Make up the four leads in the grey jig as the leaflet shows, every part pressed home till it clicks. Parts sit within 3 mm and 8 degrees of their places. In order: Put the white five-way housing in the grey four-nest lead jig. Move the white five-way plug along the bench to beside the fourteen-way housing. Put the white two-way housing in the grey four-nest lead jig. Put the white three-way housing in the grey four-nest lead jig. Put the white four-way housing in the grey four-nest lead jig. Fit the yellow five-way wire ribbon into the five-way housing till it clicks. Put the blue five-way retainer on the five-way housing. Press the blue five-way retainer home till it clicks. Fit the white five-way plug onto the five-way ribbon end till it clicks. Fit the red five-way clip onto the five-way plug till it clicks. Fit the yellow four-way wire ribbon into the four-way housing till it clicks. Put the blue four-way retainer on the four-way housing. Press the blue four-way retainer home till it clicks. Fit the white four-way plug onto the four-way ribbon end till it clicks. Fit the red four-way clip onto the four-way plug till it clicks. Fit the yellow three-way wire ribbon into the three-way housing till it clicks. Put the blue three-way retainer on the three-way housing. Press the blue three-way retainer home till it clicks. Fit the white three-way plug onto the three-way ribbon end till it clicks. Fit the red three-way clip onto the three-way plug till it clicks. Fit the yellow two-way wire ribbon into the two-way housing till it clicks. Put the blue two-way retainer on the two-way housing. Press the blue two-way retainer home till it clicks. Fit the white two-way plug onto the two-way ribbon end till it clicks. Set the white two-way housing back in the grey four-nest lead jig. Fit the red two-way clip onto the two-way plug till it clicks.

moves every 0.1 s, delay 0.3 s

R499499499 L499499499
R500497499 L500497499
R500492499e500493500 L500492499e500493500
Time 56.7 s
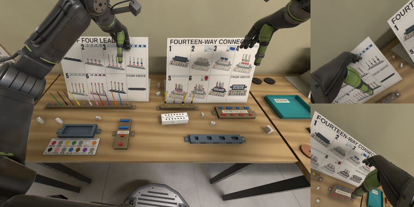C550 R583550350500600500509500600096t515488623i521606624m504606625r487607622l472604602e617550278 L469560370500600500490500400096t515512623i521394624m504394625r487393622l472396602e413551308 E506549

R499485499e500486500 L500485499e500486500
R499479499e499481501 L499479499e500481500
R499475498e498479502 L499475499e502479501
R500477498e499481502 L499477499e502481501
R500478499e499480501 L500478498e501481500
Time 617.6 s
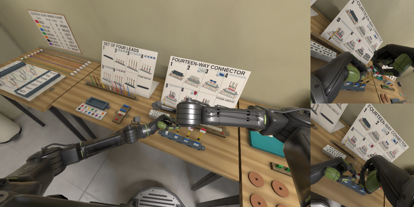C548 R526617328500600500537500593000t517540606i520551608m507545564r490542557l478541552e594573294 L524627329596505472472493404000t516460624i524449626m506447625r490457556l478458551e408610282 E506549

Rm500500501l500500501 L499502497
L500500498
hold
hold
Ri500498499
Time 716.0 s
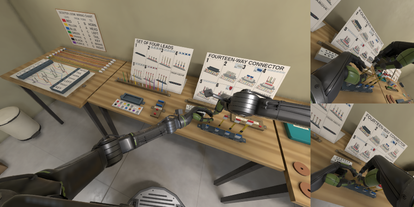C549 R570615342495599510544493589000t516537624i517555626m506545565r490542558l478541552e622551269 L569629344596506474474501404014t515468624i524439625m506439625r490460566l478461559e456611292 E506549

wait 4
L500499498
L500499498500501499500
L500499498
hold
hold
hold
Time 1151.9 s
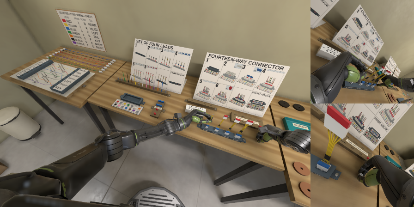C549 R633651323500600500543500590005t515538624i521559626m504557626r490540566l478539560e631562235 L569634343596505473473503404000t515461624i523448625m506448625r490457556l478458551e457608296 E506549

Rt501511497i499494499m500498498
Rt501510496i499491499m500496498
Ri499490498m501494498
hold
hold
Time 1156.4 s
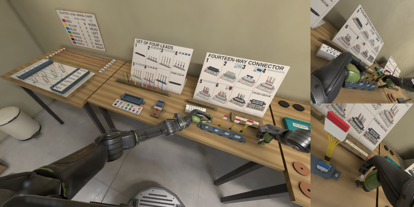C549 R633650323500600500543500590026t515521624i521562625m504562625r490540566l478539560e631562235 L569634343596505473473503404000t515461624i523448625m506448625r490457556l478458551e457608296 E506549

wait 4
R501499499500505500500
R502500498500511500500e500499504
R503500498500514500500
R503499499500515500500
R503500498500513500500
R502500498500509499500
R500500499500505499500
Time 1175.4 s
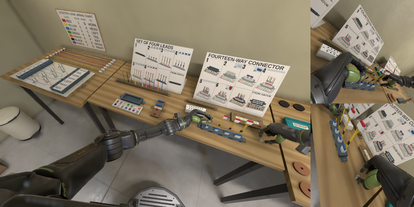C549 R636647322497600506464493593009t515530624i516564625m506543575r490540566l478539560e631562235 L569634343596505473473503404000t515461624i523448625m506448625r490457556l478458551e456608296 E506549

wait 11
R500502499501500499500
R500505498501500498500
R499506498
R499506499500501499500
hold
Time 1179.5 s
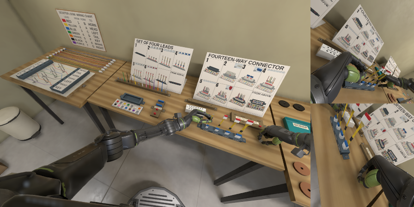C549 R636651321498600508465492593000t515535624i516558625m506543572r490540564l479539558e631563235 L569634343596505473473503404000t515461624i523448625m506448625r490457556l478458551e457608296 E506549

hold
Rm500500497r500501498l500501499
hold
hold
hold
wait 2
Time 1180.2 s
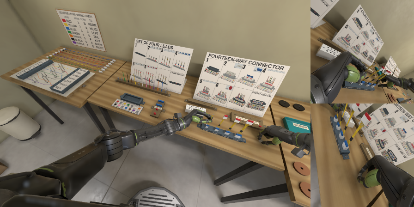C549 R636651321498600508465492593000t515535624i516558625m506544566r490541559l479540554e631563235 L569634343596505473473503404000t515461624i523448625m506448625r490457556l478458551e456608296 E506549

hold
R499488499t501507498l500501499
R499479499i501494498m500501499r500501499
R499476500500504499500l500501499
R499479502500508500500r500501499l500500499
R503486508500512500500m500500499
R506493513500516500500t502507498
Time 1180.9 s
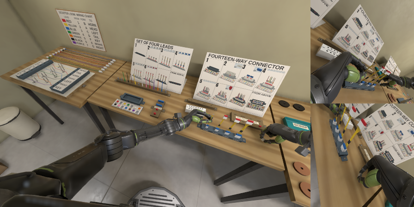C549 R636646321498600508465492593001t515536624i516558625m506544565r490542559l478541553e631561234 L569634343596505473473503404000t515461624i523448625m506448625r490457556l478458551e456608296 E506549

R506496517500518500500
R506496517500519500500
R506496517500519500500e499501512
R506495517500519500500e499500515
R507494517500519499500
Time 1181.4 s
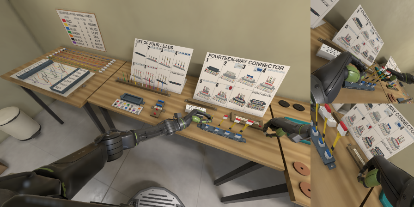C549 R639641328500600508492492599001t516536624i516558625m506545565r490543558l478541553e631559234 L569634343596505473473503404000t515461624i523448625m506448625r490457556l478458551e457608296 E506549

R506495517500519499500
R507496516500518499500
R506498514500517499500
R503503509500513500500
R500507503501509500500
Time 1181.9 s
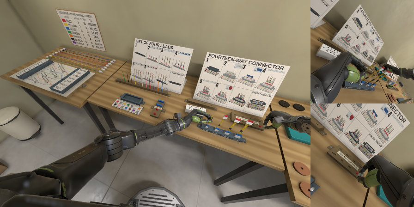C549 R643639338503600507529493595001t516536624i516558625m506545564r490543558l478541553e630560242 L569634343596505473473503404000t515461624i523448625m506448625r490457556l478458551e456608296 E506549

R499510499
R499510498500501499500
R499506499
hold
hold
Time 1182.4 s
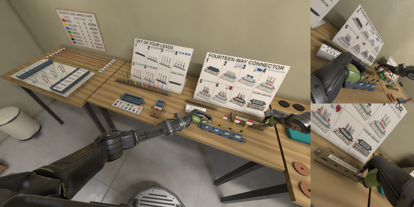C549 R645643341504600506542493590001t516536624i516558625m506545564r490543558l478541553e629563246 L569634343596505473473503404000t515461624i523448625m506448625r490457556l478458551e456608296 E506549

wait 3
R499498499
hold
hold
R498500500500497500500
R498501501500493500500
R498501501500493499500
R498500500500496499500
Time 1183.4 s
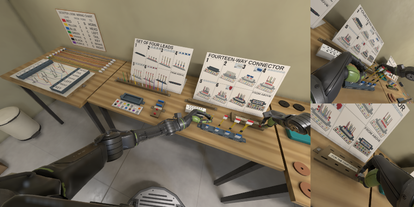C549 R645644341504600506542493590001t516536624i516558625m506545564r490543558l478541553e629564246 L569634343596505473473503404000t515461624i523448625m506448625r490457556l478458551e456608296 E506549

R498500500
R498500499500499500500
hold
Rt500507498
R499498499
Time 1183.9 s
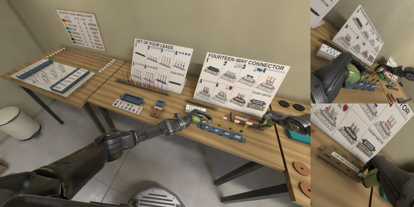C549 R644645342504600506534493594001t516536624i516558625m506545564r490543558l478541553e629564247 L569634343596505473473503404000t515461624i523448625m506448625r490457556l478458551e456608296 E506549

hold
hold
hold
hold
hold
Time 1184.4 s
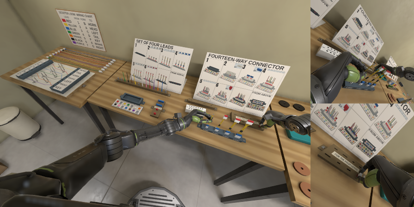C549 R644645342504600506533493594001t516536624i516558625m506545564r490543558l478541553e629564247 L569634343596505473473503404000t515461624i523448625m506448625r490457556l478458551e456608296 E506549

R499499499501502500500t500505499i500496499
R498500499502504500500m500500501
Rt500504499i500497499m500499502r500499501l501500501
Rr500499502
R499499499t501503499m500500502l501499502 Lt499492498i500503499
Rm500500502r500500502
Ri500497499m500500502l500499502
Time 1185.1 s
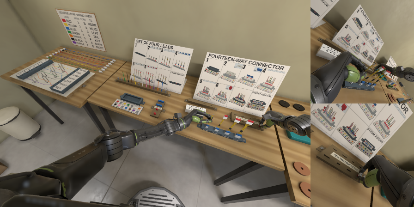C549 R644646342504600508537491593000t515536624i516559625m506544566r490542559l479541553e629565247 L569634343596505473473503404000t515461624i523448625m506448625r490457556l478458551e456608296 E506549

Rt500502499m500500502
Rr499499501
hold
Rm500500501
Ri500498500
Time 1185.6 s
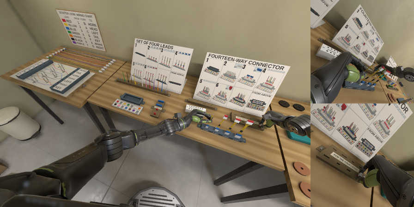C549 R644646342504600508537491593001t516535624i516559625m507544569r490542561l479540556e629565247 L569634343596505473473503404000t514461625i524448626m506448625r490457556l478458551e457608296 E506549

Rt500502500r500500501
R499499499m500500501l501500501 Lt501492497
R499500499
hold
R498500499r500500501
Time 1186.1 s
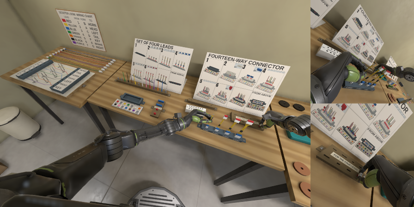C549 R644646342504600508537491593001t515535624i516559626m507544570r490541562l479540556e629565247 L569634343596505473473503404000t514460624i524448626m506448625r490457556l478458551e457608296 E506549

Rm500500501
R499500499
R499500499
Rl500500501
hold
hold
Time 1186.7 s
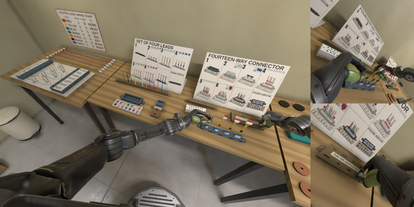C549 R644646342504600508537491593001t515535624i516559626m507544571r490541563l479540557e629565247 L569634343596505473473503404000t515460624i524448626m506448625r490457556l478458551e457608296 E506549

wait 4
R499500499 Lt502493498i499504498
hold
hold
Rt500501500
R498500499
hold
hold
hold
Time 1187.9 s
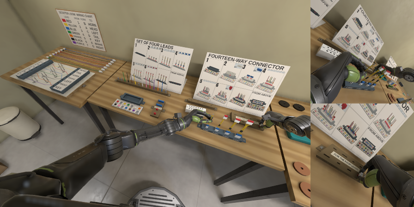C549 R644647342504600508537491593001t515535624i516559626m507544571r490541563l479539558e629565247 L569634343596505473473503404000t516461624i524448625m506448625r490457556l478458551e457608296 E506549

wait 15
R499500499
hold
hold
hold
hold
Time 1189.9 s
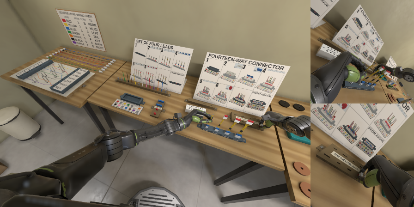C549 R644647342504600508537491593001t515535624i516559626m507544571r490541563l479539558e629565247 L569634343596505473473503404000t515461624i524448625m506448625r490457556l478458551e457608296 E506549

hold
hold
Lt500492497
hold
hold
Rt501504499i501497499l500500499
Ri501496499m500500499r500500499
R499498499t501505499i501495499m500500498r500500498l500500498
hold
Rm500500498l501501499
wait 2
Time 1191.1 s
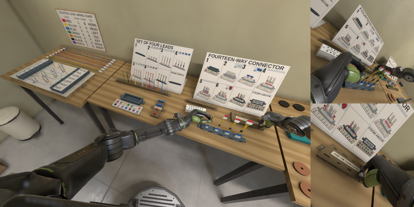C549 R644647342504600508537491593001t516535625i516558626m507544569r490541562l479540556e629565247 L569634343596505473473503404000t515460624i524448625m506448625r490457556l478458551e457608296 E506549

R498499499t501508497i501492497m500500499r500501498l500500499
Rt501510497i501490497m500500497r500501497l500500498
Rt501511497
Rm500500497r500501497l500501498
Rm500500497l500501498
Ri502489496r500501498
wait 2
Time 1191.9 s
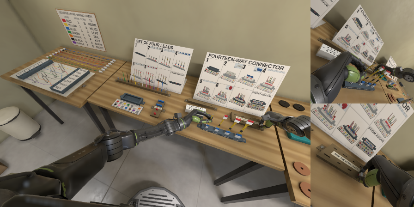C549 R644647342504600508537491593000t516536624i516558626m507544565r490542558l478541553e629565247 L569634343596505473473503404000t515460624i524448625m506448625r490457556l478458551e457608296 E506549

hold
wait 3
R499488499t501510497i501491497m500501499r500501499l500501499
R499478499
R499473499t501509497i501492497
R498472499500499500500
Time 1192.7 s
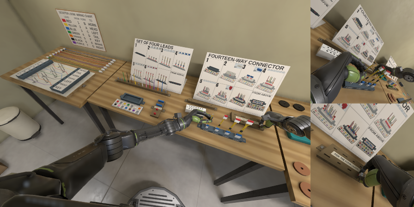C549 R644647342504600508537491593000t515536625i516557626m507544563r490543557l478541552e629565247 L569634343596505473473503404000t515460624i524448625m506448625r490457556l478458551e457608296 E506549

R496473499500495500500t501508497m500500501l501499500
R492474500500491500500i501492498r500499500
R482477500500486500500 Lt502492498m499505498
R474482500500483500500t501508498r500500501l500500501
R469484501500482500500t501507498
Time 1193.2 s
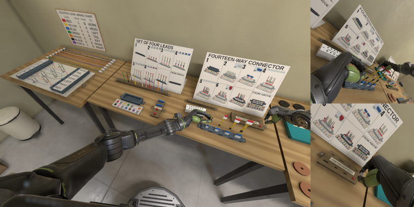C549 R644634342504600508534491594000t516536624i516558625m507545563r490543556l478542551e630560243 L569634343596505473473503404000t515460624i524448625m506448625r490457556l478458551e456608296 E506549

R468485501500482501500
R468486501500482501500
R469485501500482500500
R469485501500482500500
R469484501500482501500e499498506
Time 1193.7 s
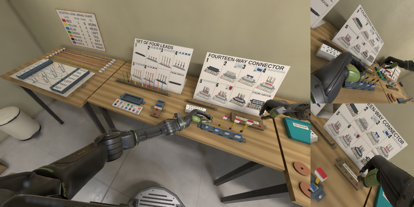C549 R631625342502600509504491600000t516536624i516558626m507545563r490543557l478542552e631558240 L569634343596505473473503404000t516461624i524448625m505449625r490457556l478458551e456608296 E506549

R469484501500481501500e499497508
R470484501500481500500
R470484501500482500500 Lt500492497m500503498
R469483501500482501500
R469485500500482501500
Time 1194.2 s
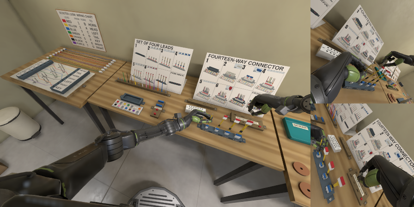C549 R614618343498600509470491595000t516536624i516558626m507545563r490543557l478542552e631557242 L569634343596505473473503404000t516460624i524448625m505449625r490457556l478458551e457608296 E506549

R468487500500482500500
R468493498500482500500
R466498497500482501500 Lt500494498
R466501496500482500500 Lt500497499i499502500m501501500l500500501
R466501496500482500500e494503518 Lt500499500i499501500m501500500r500501501l500500502
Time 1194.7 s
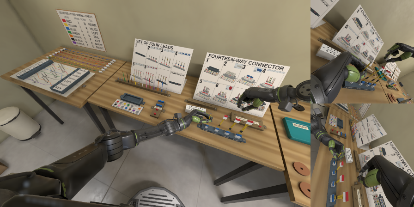C549 R596610344495600508437491577000t516536624i516558626m507545563r490543557l478542552e629558250 L569634343596505473473503404000t516458623i524449625m505450624r490457556l478458551e457608296 E506549

R466501496500482501500e493504519 Lr500501502l501501503
R468501497500483500500e492505520 Lr500501503
R472502497500485500500e493504516 Lt500497499
R478503497500488500500 Lt500496499i500502499m500501500
R487507498500493500500
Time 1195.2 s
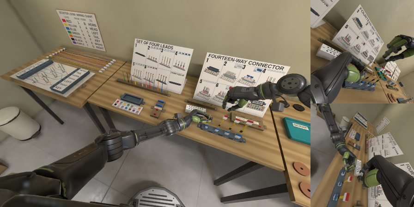C549 R580610342492600506417490554000t516536624i516558626m507545563r490543557l478542552e627560257 L569634343596505473473503404000t516459624i523449625m506450624r490458557l478459552e457608296 E506549

R495511499 Lr500500499
R499508499 Lt500495498i499503499m499502499l500500499
hold
hold
Lr499499499
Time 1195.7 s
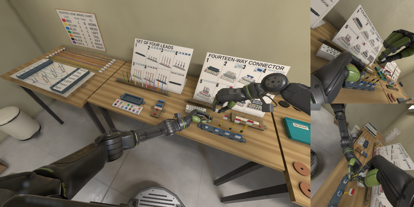C549 R571614342492600505408491538000t516536624i516558626m507545563r490543557l478542552e624562263 L569634343596505473473503404000t516458624i524449625m507449625r490458559l479459554e457608296 E506549

Lm500502499l500499499
Lt500495498
Lr500500499
Lt500494498
Li499504499r500500499
Ll500500499
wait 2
Lt500496499i500502499l501500500
Lt500497499m500501500r500500501l501500501
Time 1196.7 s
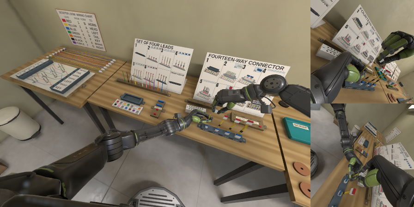C549 R571615342492600505408490539000t516536624i516558626m507545564r490543557l478542552e624562263 L569634343596505473473503404000t515458623i523449625m506450624r490457557l478458551e457608296 E506549

Rt500507498 Lt500498499i500501499r500501502l501501502
Lt500498500r500501503l501501502
Lt500499500m501500500l500501502
Lr500500502l500501502
Li500501500r500500502l500501502
hold
Lr500501502l501500501
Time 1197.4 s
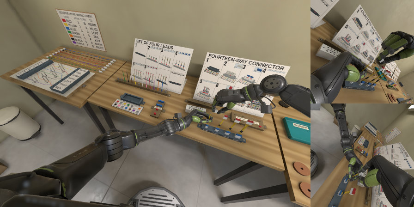C549 R571615342492600505408490539001t515536624i516558626m507545564r490543557l478542552e624562263 L569634343596505473473503404000t516459624i524449625m507450625r490458560l478460555e457608296 E506549

Lt500501500i499499500m500498500l501500502
Lt499505500i500495500m500493500r500500502
Lt499507500i500492500m500491500r500500502l500500503
Lt500507500i500493500r500500502l500500502
Lt500504500r500500502l500500502
Lr500500502
hold
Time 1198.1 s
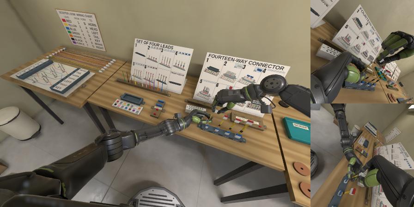C549 R571615342492600505408490539001t515536624i516558626m507545564r490543557l478542552e624562263 L569634343596505473473503404004t515463624i524444625m507444625r490459563l479461558e457608296 E506549

Lr500501501
hold
hold
hold
Lt500496500i500504500m499504500
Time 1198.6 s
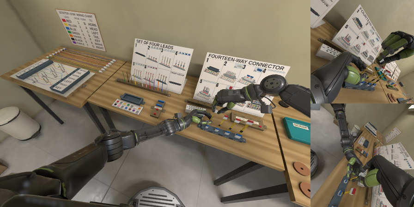C549 R571615342492600505408490539001t515536624i516558626m507545564r490543557l478542552e624562263 L569634343596505473473503404011t515466624i524440625m507440625r490459566l479461560e457608296 E506549

hold
L498498499t500496500i500504500m500504500
Lt500496500i500505500m500504500
Lm500504500
Lt500496500i500505500m500505500
Lt500498499i499501499m500500499
